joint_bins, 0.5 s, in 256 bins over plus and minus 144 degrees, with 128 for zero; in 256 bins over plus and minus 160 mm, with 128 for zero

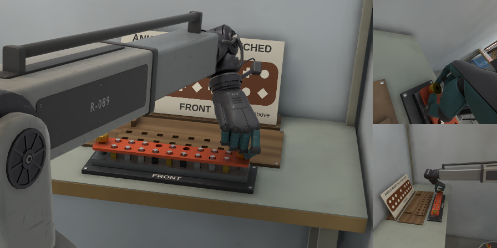R joints -9 82 261 -26 -108 133, 720 18 46, 0 0 -100, -59 -81 0, 6, tips 17 29 104, 18 67 105, 7 32 70, -8 29 64, -17 31 56. Torso joints 696. Base. Camera -280 -465 604, 78 48 -41, 53 -84 3

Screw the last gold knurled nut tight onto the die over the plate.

127 127 50 119 154 92 45 128 122 128 127 134 128 128 130 135 128 129 132 128 129 132 128 128 128 128
